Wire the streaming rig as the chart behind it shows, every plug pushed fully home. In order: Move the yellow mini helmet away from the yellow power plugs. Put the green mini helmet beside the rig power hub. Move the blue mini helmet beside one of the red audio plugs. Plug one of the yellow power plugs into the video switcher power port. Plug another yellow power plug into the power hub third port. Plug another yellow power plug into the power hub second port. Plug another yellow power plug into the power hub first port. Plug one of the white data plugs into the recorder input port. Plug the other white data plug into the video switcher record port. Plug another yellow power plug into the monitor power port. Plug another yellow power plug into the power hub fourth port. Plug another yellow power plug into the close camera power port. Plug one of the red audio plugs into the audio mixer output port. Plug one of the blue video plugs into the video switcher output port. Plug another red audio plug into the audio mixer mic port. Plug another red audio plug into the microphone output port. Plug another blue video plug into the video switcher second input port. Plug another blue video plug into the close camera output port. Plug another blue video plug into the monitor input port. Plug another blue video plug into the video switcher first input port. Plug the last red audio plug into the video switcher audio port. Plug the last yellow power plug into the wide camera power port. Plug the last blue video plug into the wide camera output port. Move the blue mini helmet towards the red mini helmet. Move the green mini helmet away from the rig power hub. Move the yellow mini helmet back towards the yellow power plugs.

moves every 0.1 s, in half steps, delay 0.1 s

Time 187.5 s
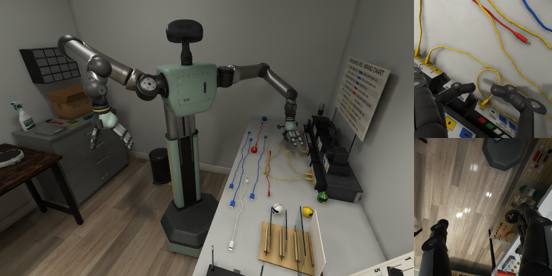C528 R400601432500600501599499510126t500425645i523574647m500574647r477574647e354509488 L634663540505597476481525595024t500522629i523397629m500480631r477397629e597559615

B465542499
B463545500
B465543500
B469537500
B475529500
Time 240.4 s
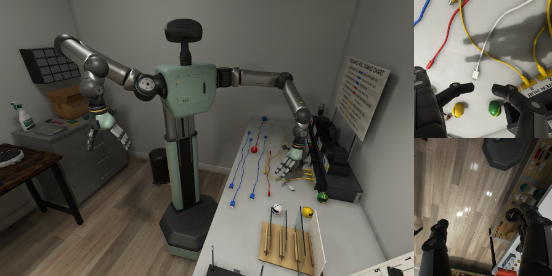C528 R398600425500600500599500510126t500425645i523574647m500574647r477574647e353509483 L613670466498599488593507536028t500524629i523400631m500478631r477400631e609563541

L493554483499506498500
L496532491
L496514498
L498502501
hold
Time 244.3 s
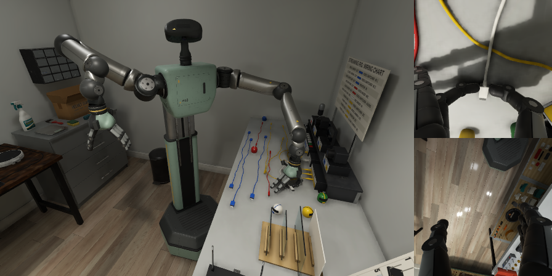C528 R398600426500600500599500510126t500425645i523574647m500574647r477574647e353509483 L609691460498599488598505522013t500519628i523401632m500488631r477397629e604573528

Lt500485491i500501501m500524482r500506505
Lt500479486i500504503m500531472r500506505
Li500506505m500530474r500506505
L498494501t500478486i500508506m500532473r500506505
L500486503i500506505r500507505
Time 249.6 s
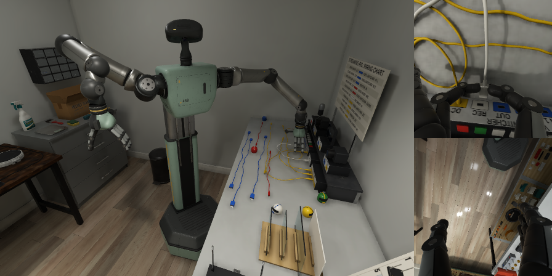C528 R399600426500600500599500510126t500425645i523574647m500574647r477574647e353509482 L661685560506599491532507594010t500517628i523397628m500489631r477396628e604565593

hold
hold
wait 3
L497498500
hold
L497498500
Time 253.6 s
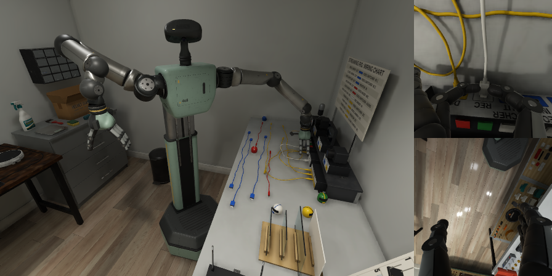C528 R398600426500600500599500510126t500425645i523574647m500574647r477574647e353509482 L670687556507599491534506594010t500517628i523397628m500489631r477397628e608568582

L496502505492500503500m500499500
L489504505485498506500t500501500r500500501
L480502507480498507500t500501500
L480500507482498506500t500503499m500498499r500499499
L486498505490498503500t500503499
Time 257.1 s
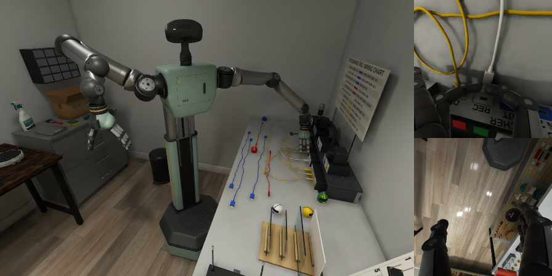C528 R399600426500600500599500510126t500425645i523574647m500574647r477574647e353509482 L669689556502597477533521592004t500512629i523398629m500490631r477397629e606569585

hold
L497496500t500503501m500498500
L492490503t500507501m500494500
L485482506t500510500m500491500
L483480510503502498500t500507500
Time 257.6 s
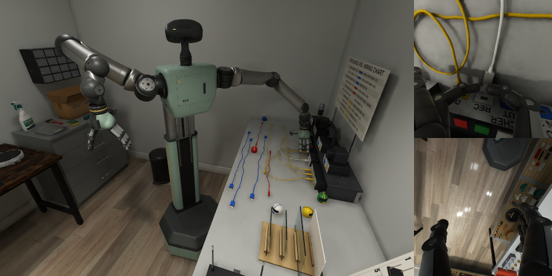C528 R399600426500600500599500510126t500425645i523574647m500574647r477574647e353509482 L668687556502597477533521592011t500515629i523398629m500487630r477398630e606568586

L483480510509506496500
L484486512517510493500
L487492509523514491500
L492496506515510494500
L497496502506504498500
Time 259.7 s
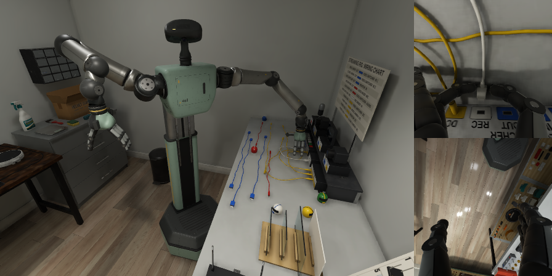C528 R398600426500600500599500510126t500425645i523574647m500574647r477574647e353509482 L664692560508599490544505590022t500521628i523398629m500481630r477398630e606568588

L498506494t500501503
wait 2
Lt500501503
hold
Lt500499502m500502500
Lt500496501m500505500
hold
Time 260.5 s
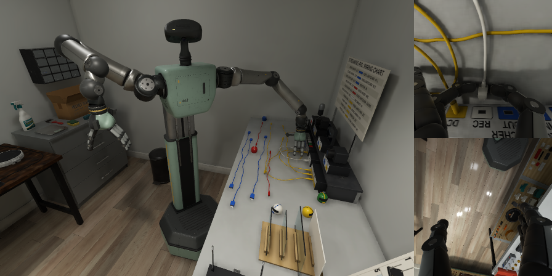C528 R398600426500600500599500510126t500425645i523574647m500574647r477574647e353509482 L664691559508599491543505590021t500521628i523398629m500482631r477398630e606568587

Lm500505500
Lt500497501m500505500
Lm500505500
Lt500494497i500502502m500513493r500501500
Lt500485491i500505504m500525482r500503503
Lt500478485i500506505m500532471r500506505
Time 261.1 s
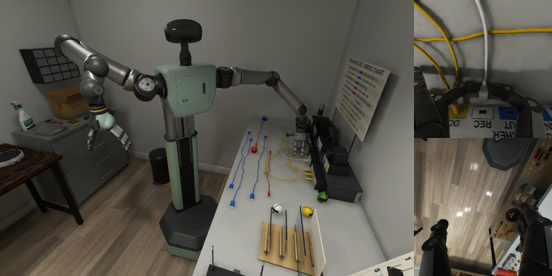C528 R398600426500600500599500510126t500425645i523574647m500574647r477574647e353509482 L664692559508599490544505590011t500517627i523398630m500489630r477400631e606568587

L496498498t500479487i500506505m500532473r500507505
L496490498t500479486i500506505r500508506
L498478501t500478486i500506505m500533472
L497468502t500478485i500506505m500534471r500507504
L496462501i500505504m500534470r500506504
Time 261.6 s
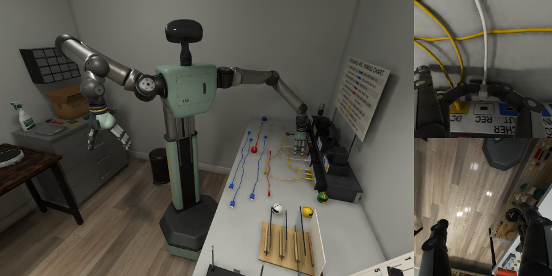C528 R399600426500600500599500510126t500425645i523574647m500574647r477574647e353509482 L664689558508599490544506590010t500516628i523406637m500488631r477408638e606567589

L497462502t500478484r500506504
L497474500m500534469r500507504
Li500501501r500504502
hold
Lr500502501
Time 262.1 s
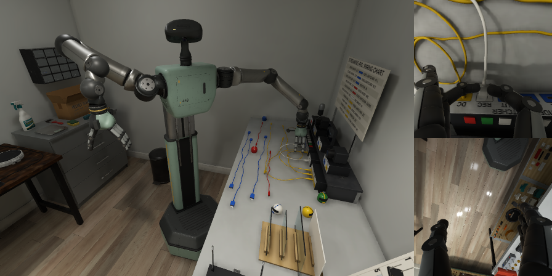C528 R398600426500600500599500510126t500425645i523574647m500574647r477574647e353509482 L664682559508599490544506590010t500516628i523412640m500488631r477417643e604564593

Li500492494r500493496
Li500489492r500482487
Li500489491r500481487
Li500491492r500485488
hold
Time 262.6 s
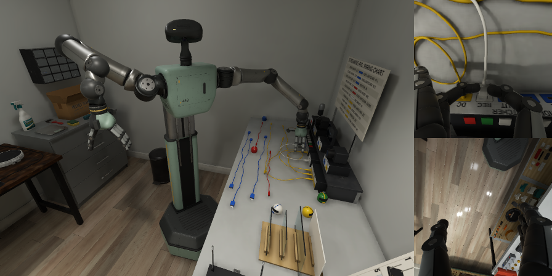C528 R399600426500600500599500510126t500425645i523574647m500574647r477574647e353509482 L664683559508599490544506590010t500516628i523402633m500488631r477401632e604564593

Li500494494
hold
hold
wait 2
L494504505501488504500
L489512508502478506500
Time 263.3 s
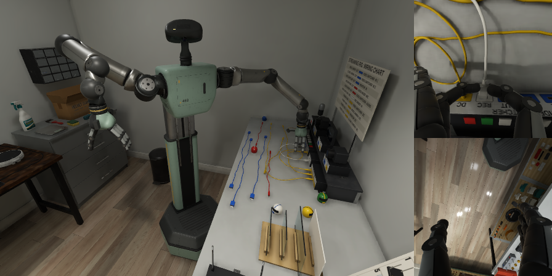C528 R399600426500600500599500510126t500425645i523574647m500574647r477574647e353509482 L664683559507599490543506590010t500516628i523401632m500488631r477396628e604564593

L490520507501482504500
L495522504501492502500
L497514502
L498502501500500500500
hold
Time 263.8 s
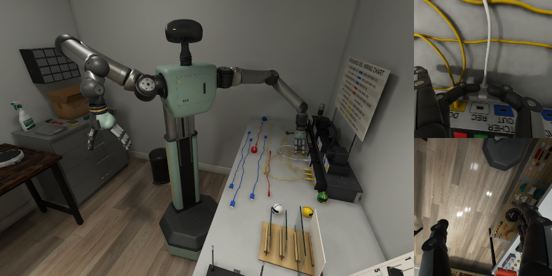C528 R399600426500600500599500510126t500425645i523574647m500574647r477574647e353509482 L662688560505600492533506594010t500516628i523401632m500488631r477396628e605566590

hold
L502496496498502497500
L509496491498504494500
L514496492
L517496493
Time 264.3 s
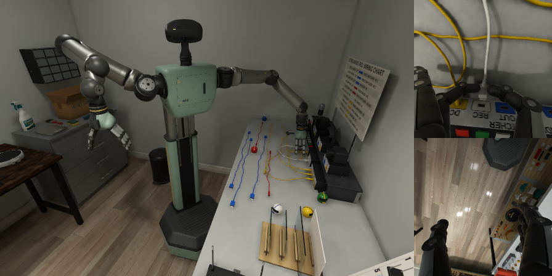C528 R399600426500600500599500510126t500425645i523574647m500574647r477574647e353509482 L664687559507599491534506594010t500516628i523401632m500488631r477396628e605566590

L514498495499500498500
L509498496
L506498498
L504498499
L504498499
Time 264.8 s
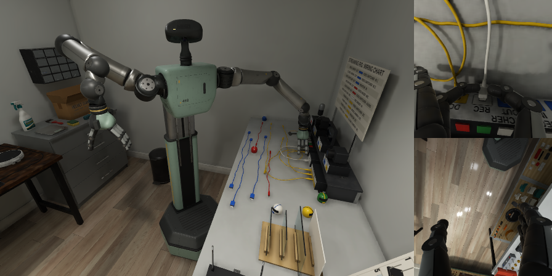C528 R399600426500600500599500510126t500425645i523574647m500574647r477574647e353509482 L667687557508599490534506594010t500516628i523401632m500488631r477396628e606567587

L505498496
L505498496
L508496497
L509496496
L513496493
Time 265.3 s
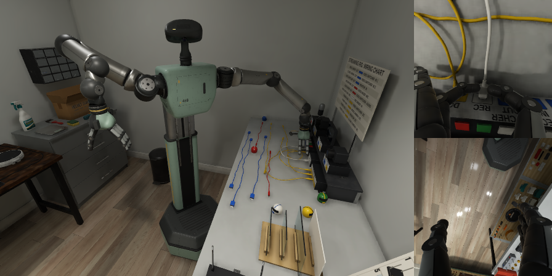C528 R398600426500600500599500510126t500425645i523574647m500574647r477574647e353509482 L668688557507599491534506594010t500516628i523401632m500488631r477396628e607568585

L516496491
L519496492
L519496489
L517496490i500495495
L517496490r500501501
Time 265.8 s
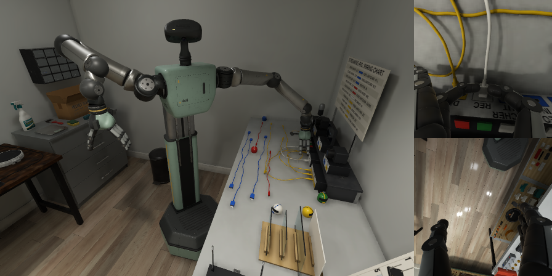C528 R398600426500600500599500510126t500425645i523574647m500574647r477574647e353509482 L670688556507599491535506593010t500516628i523401632m500488631r477396628e607569583

L515496489
L511496492r500501502
L506496495r500502503
hold
hold
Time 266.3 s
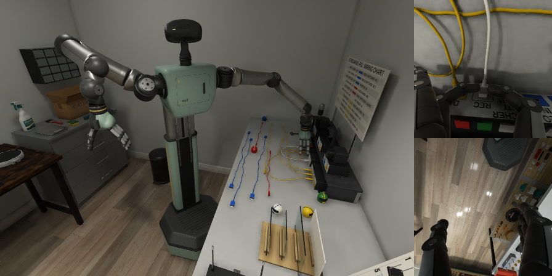C528 R398600426500600500599500510126t500425645i523574647m500574647r477574647e353509482 L670688556507599491536506593010t500516628i523400632m500488631r477396628e607569583

hold
L504498499500498500500t500488493i500498498m500521487r500500499
L501500502498500501500t500499500i500499500m500501500r500500501
L494502505492498503500t500501500m500500501
L486502505486496505500t500501500i500499499m500499500
L482500506482496506500t500501499i500501501
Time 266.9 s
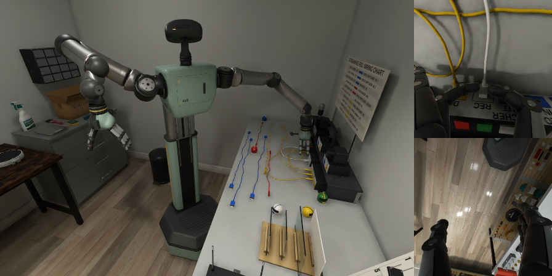C528 R399600426500600500599500510126t500425645i523574647m500574647r477574647e353509482 L670688556506599488536509593012t500517629i523401632m500487633r477397628e607569584

L481500504482496506500t500501500i500502502m500500499
L488498504488498504500t500504500i500501501m500497499
Lt500503500i500499499m500496499
Lt500501500i500497497m500497499
L497498500t500499500
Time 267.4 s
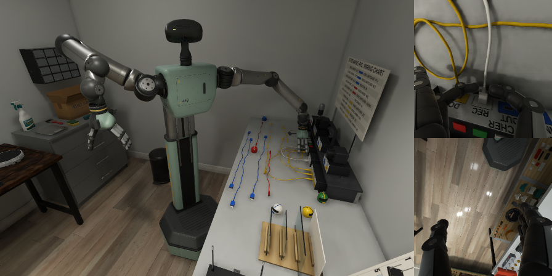C528 R398600426500600500599500510126t500425645i523574647m500574647r477574647e353509482 L667688557503597476533522592017t500519629i523401632m500485631r477397628e605568589

Li500496497
Lt500497501m500502500
Lt500495501m500505500
Lm500505500
L498498501t500496500m500505500
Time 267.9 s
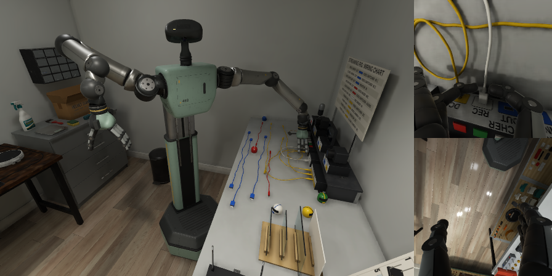C528 R399600426500600500599500510126t500425645i523574647m500574647r477574647e353509482 L666688557503597476533521592015t500517629i523398630m500485631r477397628e605568589

Lt500500499m500501499r500501501
Lt500497498i500502502m500506497r500502502
Lt500500499i500500499m500501500r500500501
Lm500501500
Lt500496498i500502502m500507497r500504503
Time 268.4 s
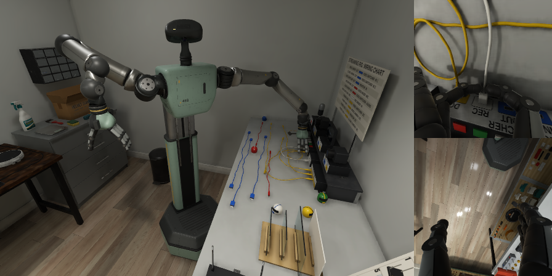C528 R399600426500600500599500510126t500425645i523574647m500574647r477574647e353509482 L666689557503597476533521592005t500514628i523398630m500491629r477398629e605568589

Lt500499501i500498498m500499501r500501500
L500498500t500499500m500501500
L503498498t500499501m500496502r500498498
L506498495t500499501i500496496
L508498494
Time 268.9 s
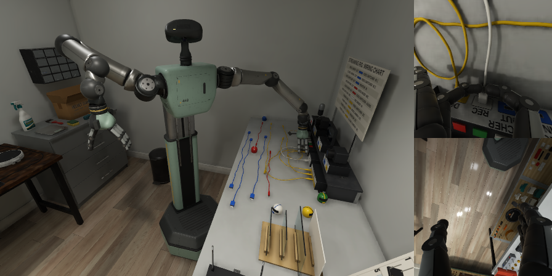C528 R398600426500600500599500510126t500425645i523574647m500574647r477574647e353509482 L667689557503597477533521592003t500513628i523401632m500492630r477403634e606569588

L511498492
L515498489
L518498487t500500501
L519498486
L518498487
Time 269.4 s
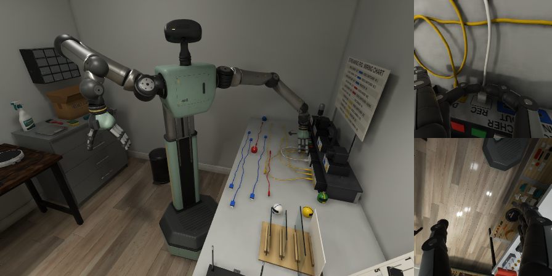C528 R398600426500600500599500510126t500425645i523574647m500574647r477574647e353509482 L667689557502597477532521592004t500512629i523400632m500490630r477404635e606570586

L513498488m500499501
L510498490
hold
L510498490
hold
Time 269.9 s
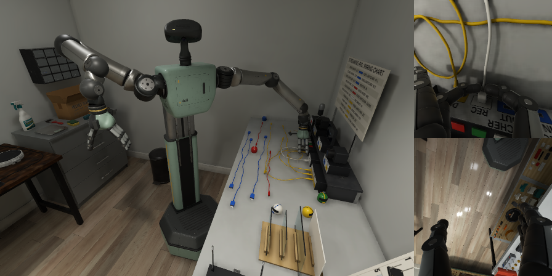C528 R398600426500600500599500510126t500425645i523574647m500574647r477574647e353509482 L667689557502597477532521592004t500512629i523400632m500490631r477404635e606570587

hold
L506498495t500504501m500495501
L503500500500500500500t500509501m500490501
Lt500513501m500486500
L500500500t500513500m500488499
Lt500505499m500496499
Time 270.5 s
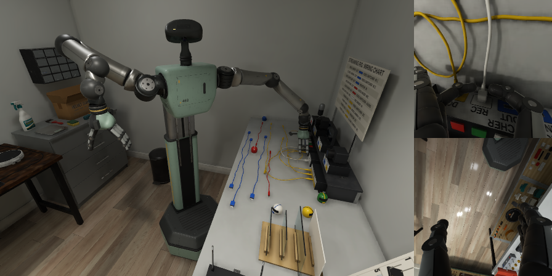C528 R399600426500600500600500510126t500425645i523574647m500574647r477574647e353509482 L668689557502597477532521592023t500520630i523400632m500480631r477404635e606569587

L493492507t500500499m500502500
L487472507498500501500
L482450503t500498500
L464438508500498500500
L447436519501494502500
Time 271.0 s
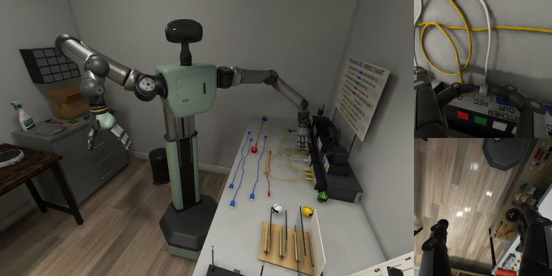C528 R399600426500600500599500510126t500425645i523574647m500574647r477574647e353509482 L665682558502597477532521592025t500522629i523400632m500480631r477404635e604566592

L437438533501482502500
L439446546504470502500
L454460555505458504500
L470472561505448504500
L484482561506442505500
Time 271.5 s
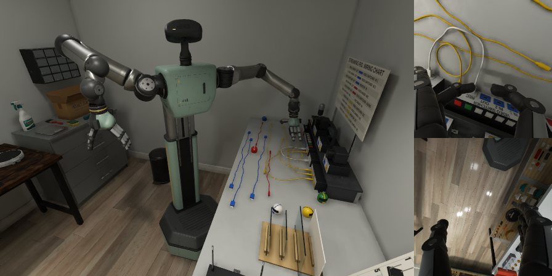C528 R398600426500600500599500510126t500425645i523574647m500574647r477574647e353509482 L652668570507598481505518598024t500522629i523400632m500480631r477404635e591559614

L492488557506440505500
L493494555506440505500
L494500553505440506500e488510514
L496508552504440509500
L496518550504440509500
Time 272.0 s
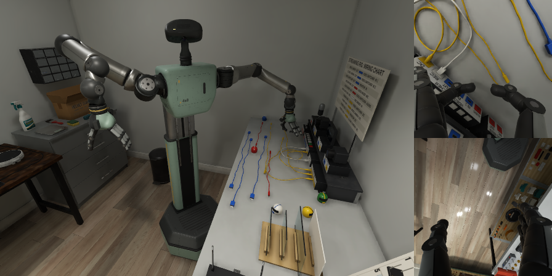C528 R398600426500600500599500510126t500425645i523574647m500574647r477574647e353509482 L650666586509599491450512586024t500522629i523400632m500480631r477404635e585559622

L496528542503440508500
L497536537503442508500
L496548532502456506500
L497556527501472502500
L498550521
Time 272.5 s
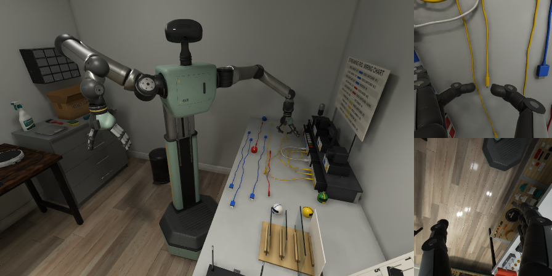C528 R399600426500600500599500510126t500425645i523574647m500574647r477574647e353509482 L650677596504600497415505552024t500522629i523400632m500480631r477404635e588561619

L499538516500498500500
L497520510
hold
hold
hold
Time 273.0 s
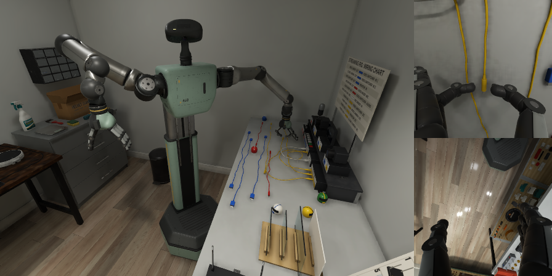C528 R399600426500600500599500510126t500425645i523574647m500574647r477574647e353509482 L650684599504600497413505549024t500522629i523400632m500480631r477404635e591563615

L502510506502496499500e511496487
L504522509502492499500e516496478
L506526508500494500500e520500473
L505526506500496500500e522502472
L502522503e515502477
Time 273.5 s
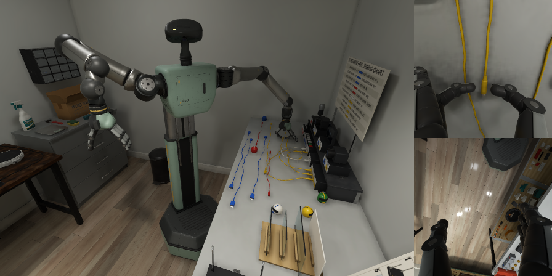C528 R399600426500600500599500510126t500425645i523574647m500574647r477574647e353509482 L651689600504600498411505545024t500522629i523400632m500480631r477404635e594562611

L497518502e508502484
L498508501r500495496e504500492
Lt500501501i500498498m500504499r500494495
Lt500498500i500501500m500508497r500497498
Lt500495499i500504503m500512495r500503502
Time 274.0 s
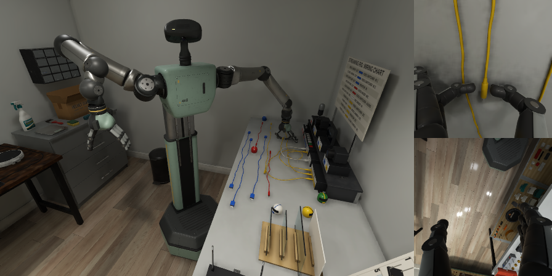C528 R398600426500600500599500510126t500425645i523574647m500574647r477574647e353509482 L650692601504600498411505545021t500521627i523401632m500481630r477400632e596563608

L500504500499500498500t500496500i500505504m500508497r500507506
L498502497t500502503i500498498m500494503r500497497
L495500494t500505504i500495496r500496497
Lt500506504r500494494
Lt500506504i500494495m500496501r500497497
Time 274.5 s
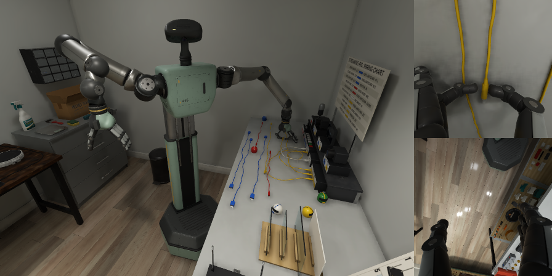C528 R398600426500600500599500510126t500425645i523574647m500574647r477574647e353509482 L650692600505600497411506544018t500518627i523402633m500483630r477400631e596562608

L496504498t500506504i500496496
Lt500507504i500498498m500498501
L498498501m500498501
Lt500507505i500497497m500498501
Lt500506504i500497497m500499500
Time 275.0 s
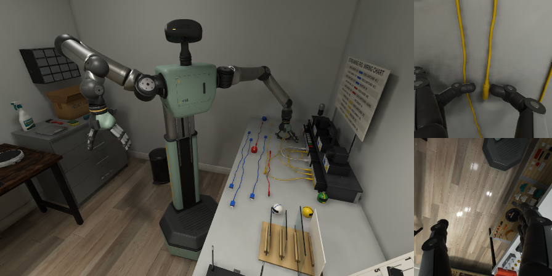C528 R398600426500600500599500510126t500425645i523574647m500574647r477574647e353509482 L651692600504600497411505545024t500521628i523399631m500480631r477398629e596562608

L497502502
hold
Lm500501500
L494504502
L490504500
L490506500502500499500
L494508499
